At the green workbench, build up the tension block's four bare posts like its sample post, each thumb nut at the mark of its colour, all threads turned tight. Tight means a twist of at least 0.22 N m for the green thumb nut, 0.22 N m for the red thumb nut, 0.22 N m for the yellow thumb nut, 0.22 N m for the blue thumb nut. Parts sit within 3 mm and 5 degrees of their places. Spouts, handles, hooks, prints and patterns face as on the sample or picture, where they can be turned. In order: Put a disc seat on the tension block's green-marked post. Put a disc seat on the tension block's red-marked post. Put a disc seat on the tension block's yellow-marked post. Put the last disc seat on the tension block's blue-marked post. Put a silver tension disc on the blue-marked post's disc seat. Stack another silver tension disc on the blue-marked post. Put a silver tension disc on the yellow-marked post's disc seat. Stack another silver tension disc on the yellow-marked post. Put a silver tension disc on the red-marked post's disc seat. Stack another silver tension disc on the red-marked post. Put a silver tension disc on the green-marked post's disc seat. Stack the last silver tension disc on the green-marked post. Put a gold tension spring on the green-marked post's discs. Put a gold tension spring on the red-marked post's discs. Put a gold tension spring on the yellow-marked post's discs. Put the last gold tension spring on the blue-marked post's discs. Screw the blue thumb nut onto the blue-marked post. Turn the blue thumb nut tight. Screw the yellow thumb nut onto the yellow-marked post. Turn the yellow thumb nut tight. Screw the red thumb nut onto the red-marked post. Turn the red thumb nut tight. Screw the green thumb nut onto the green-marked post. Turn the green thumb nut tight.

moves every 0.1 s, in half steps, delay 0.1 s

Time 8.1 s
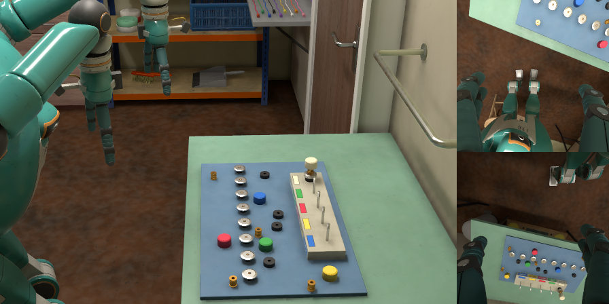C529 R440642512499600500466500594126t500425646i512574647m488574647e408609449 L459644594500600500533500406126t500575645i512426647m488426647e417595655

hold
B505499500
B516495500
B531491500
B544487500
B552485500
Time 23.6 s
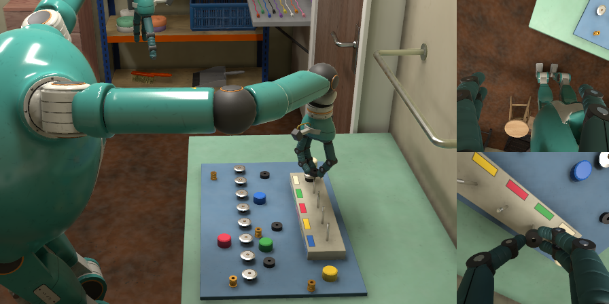C529 R552695573500600500432500573016t500482645i512515646m488516647e502629518 L445644652500600500533500406126t500575645i512426647m488426647e399600710

R504510500
R502514501
R500516500
R500524500
R500532500
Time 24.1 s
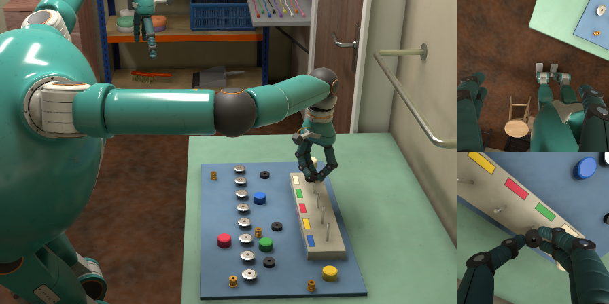C529 R553699573500600500432500573016t500482645i512515646m488516647e502631519 L445644652500600500533500406126t500575645i512426647m488426647e399600710

R500538500
R500538500
R500530500
R500520500t500505499i500497499m500496499
R500512500t500502500i500499500m500499500
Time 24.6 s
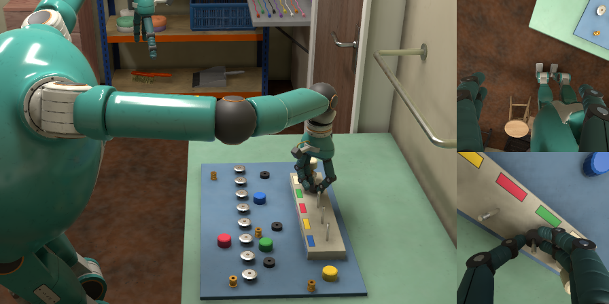C529 R553708573500600500432500573016t500482645i512515646m488516647e502635519 L445644652500600500533500406126t500575645i512426647m488426647e399600710

R500506500t500499500i500501500m500501500
Rt500498500i500502500m500502500
Rt500497500i500503500m500503500
Rt500496500i500504500m500505500
Rt500495500i500508500m500506500
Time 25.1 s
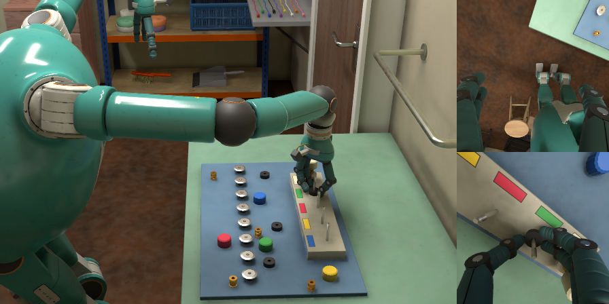C529 R553709573500600500432500573022t500479646i512517647m488519647e502636520 L445644652500600500533500406126t500575645i512426647m488426647e399600710

Ri500506500
hold
R500498500
R500490500
R500476500
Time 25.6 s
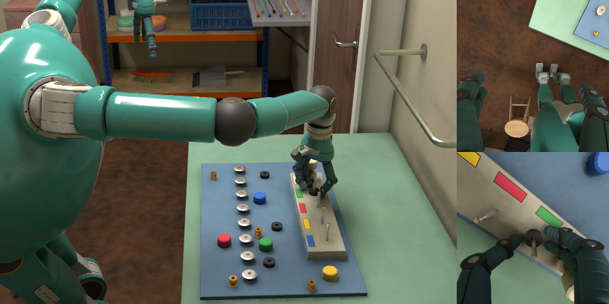C529 R553709573500600500432500573032t500475646i512524647m488524647e502636520 L445644652500600500533500406126t500575645i512426647m488426647e399600710

R500456500
R497440501t500502499i500499499m500498499
R492438510500504500500t500502500i500499500m500499500
R482448521500510500500t500501500m500499500e499466504
R464470540500514500500
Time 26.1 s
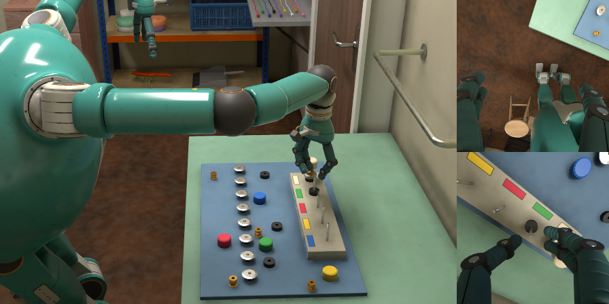C529 R552695574500600500434500575030t500476645i512523646m488523647e502630518 L445644652500600500533500406126t500575645i512426647m488426647e399600710

R449492556500518500500
R440518565500520500500
R439530567500520500500
R440540565500518500500
R440544563500518500500
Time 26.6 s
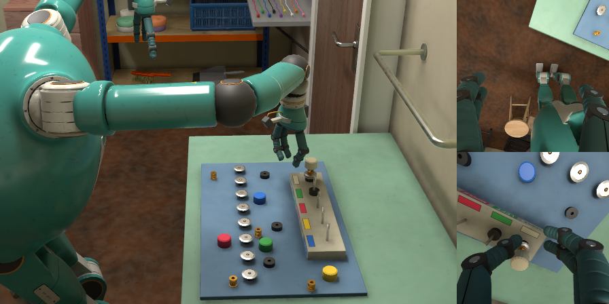C529 R537697590501600500448500585029t500476646i512523647m488523647e503628523 L445644652500600500533500406126t500575645i512426647m488426647e399600710

R446546559500520500500
R453546551500520500500
R468538535500514500500
R482528519502510501500
R493514508
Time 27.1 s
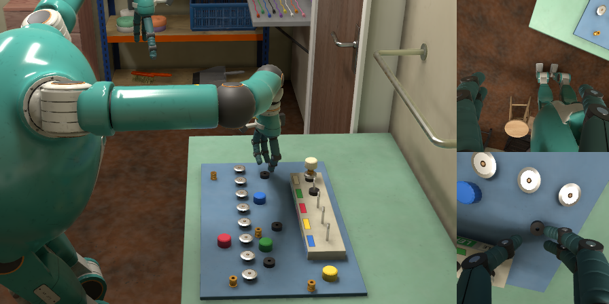C529 R524709603501600500461501592029t500476646i512523647m488523647e503634533 L445644652500600500533500406126t500575645i512426647m488426647e399600710

R497504501
hold
hold
R500508500
R500518500
R500524500
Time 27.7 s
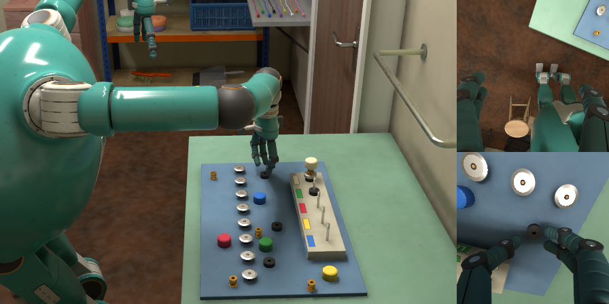C529 R524710603500600500463500593029t500476646i512523647m488523647e502636534 L445644652500600500533500406126t500575645i512426647m488426647e399600710

R502524501t500503500i500497500m500497500
R500520500t500504499i500497499m500497499
R500514500t500503500i500497500m500497500
Rt500503499i500498499
Rt500499500i500501500m500501500
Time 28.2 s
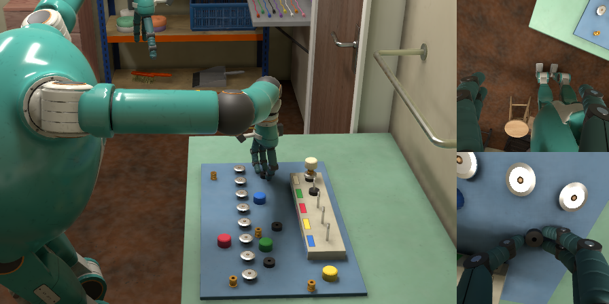C529 R524716603500600500463500593024t500479645i512520646m488520646e502639534 L445644652500600500533500406126t500575645i512426647m488426647e399600710

Rt500503500i500497500m500497500
Rt500504500i500496500m500495500
Rm500496500
Rt500499500i500501500m500495500
Rt500502499i500499499m500498499
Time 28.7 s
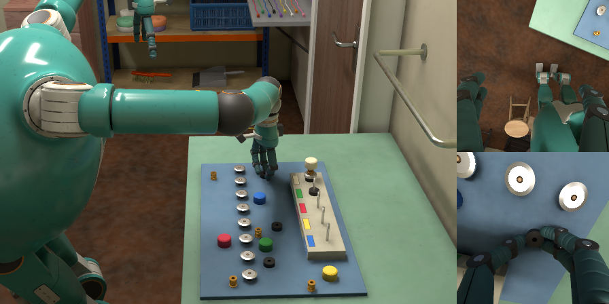C529 R524716603500600501463500593019t500482645i512518646m488518647e502639534 L445644652500600500533500406126t500575645i512426647m488426647e399600710

Rt500506498i500496499m500496498
R501500498t500510496i500494498m500494497
R500492500t500509497m500494498
R501480498i500494498
R510466485500504500500
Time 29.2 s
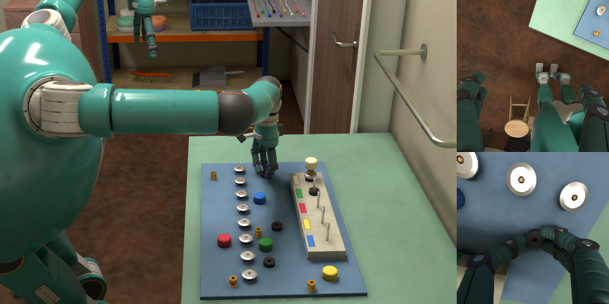C529 R524715603500600500463500593017t500483645i512518646m488518646e502638534 L445644652500600500533500406126t500575645i512426647m488426647e399600710

R521460465499508502500t500507498
R534456442499514502500
R544456427500518500500
R550460418500518500500
R553464415500518500500
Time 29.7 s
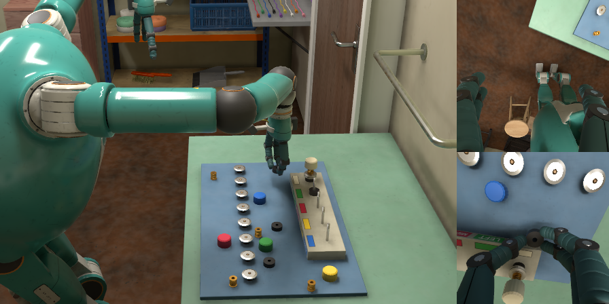C529 R532704589500600500474500596018t500483645i512518646m488518646e503632524 L445644652500600500533500406126t500575645i512426647m488426647e399600710

R554468413500518500500e492476446
R552470413498518499500
R554472413500518500500
R552478417500518500500
R544488429500514500500
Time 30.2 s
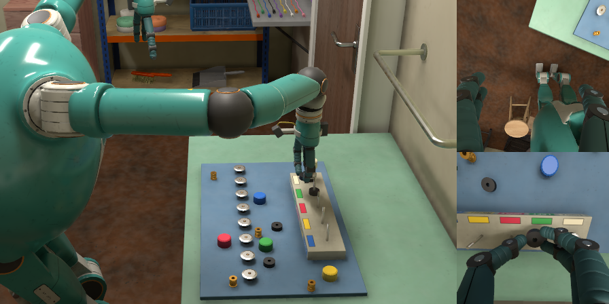C529 R547695566500600500491500600018t500483645i512518646m488518646e501627510 L445644652500600500533500406126t500575645i512426647m488426647e399600710

R533496446498510499500
R517504470
R505508491
R500508500500500500500
hold
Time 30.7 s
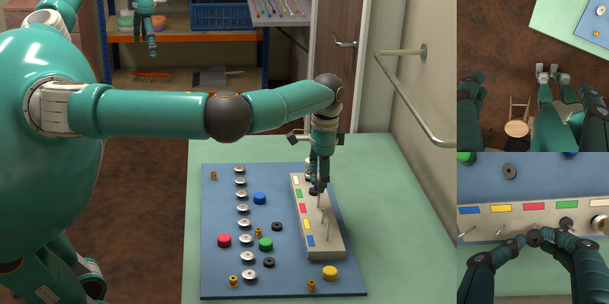C529 R553695556500600500497500600018t500483645i512518646m488518646e500627505 L445644652500600500533500406126t500575645i512426647m488426647e399600710

hold
hold
R500504500
R500508500
R500512500
R500516500
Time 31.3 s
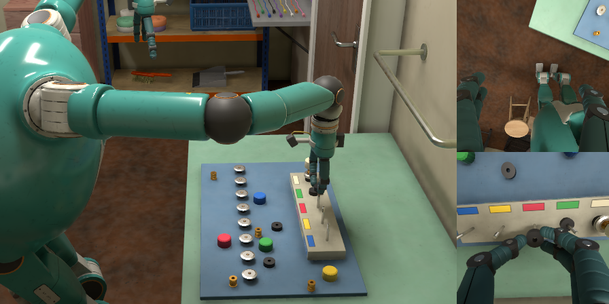C529 R553697556500600500497500600018t500483645i512518646m488518646e500628506 L445644652500600500533500406126t500575645i512426647m488426647e399600710

R500524500
R502534501
R500540500
R500538500
R500528500
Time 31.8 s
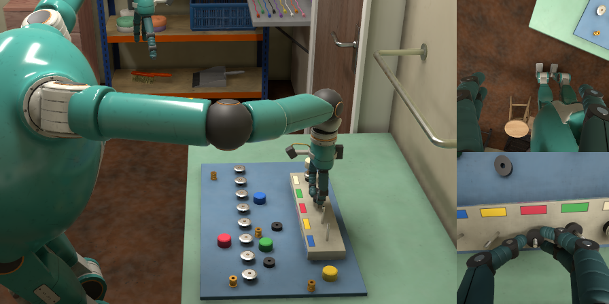C529 R553705556500600500497500600018t500483645i512518646m488518646e500631506 L445644652500600500533500406126t500575645i512426647m488426647e399600710

R500520500t500505498i500495499m500495499
R500512500t500502500i500498500m500498500
R500506500t500499500i500501500m500501500
Rt500498500i500502500m500502500
Rt500497500i500504500m500504500
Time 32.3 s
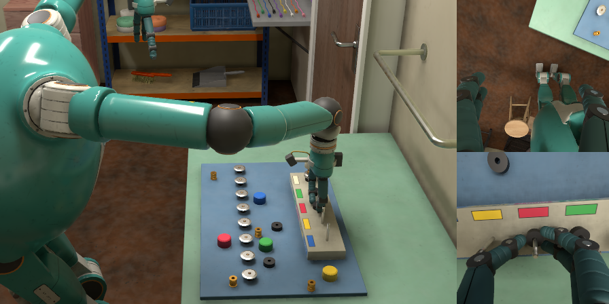C529 R553709556500600500497500600020t500482645i512518646m488519647e500634507 L445644652500600500533500406126t500575645i512426647m488426647e399600710

Rt500496500i500505500m500505500
Rt500495500
Rt500496500
R500498500t500497500
R500490500
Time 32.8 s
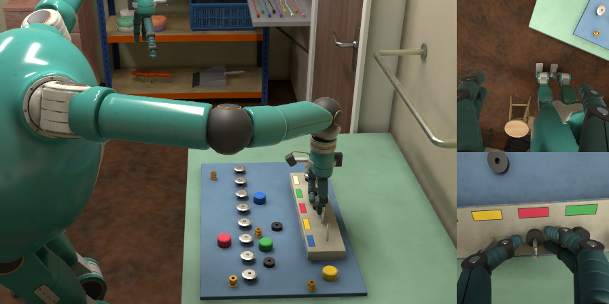C529 R553709556500600500497500600031t500476645i512523646m488524647e500634507 L445644652500600500533500406126t500575645i512426647m488426647e399600710

R500478500
R496456499
R487440495500498500500t500501500m500499500
R469444486500494500500t500504499i500497499m500497499
R453462478500494500500t500501500i500500501m500499500
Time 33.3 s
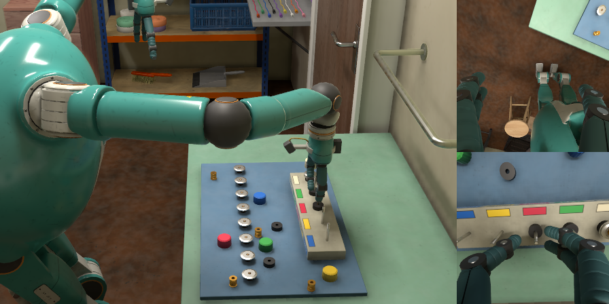C529 R551698556501600500496500600031t500475645i512524646m488524647e499629504 L445644652500600500533500406126t500575645i512426647m488426647e399600710

R435494469499494502500t500503499i500498499m500497499
R421524464499492502500t500499500i500500501m500500501e471488436
R423550465500492500500e472500443
R436558472502494501500m500501500e476508455
R456554481501496503500
